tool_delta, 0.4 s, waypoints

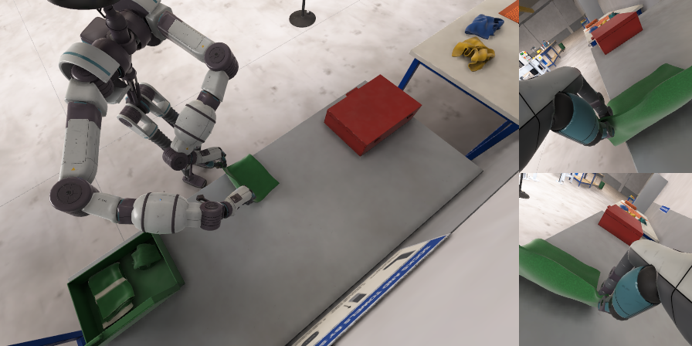R -135 1055 364, 14 98 16, 76 -21 62, 0, tips 21 50 153, 28 67 156, 6 53 151. L -264 1069 556, 20 98 9, -81 21 -54, 0, tips 23 -50 154, 33 -66 156, 5 -58 153. Base. Camera 1988, -6 90 42, 100 7 0

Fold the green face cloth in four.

R498521520517500499500t505532486i501474488m501496498 L497492516484500498500t503466485i495523489m501508495 B500500500
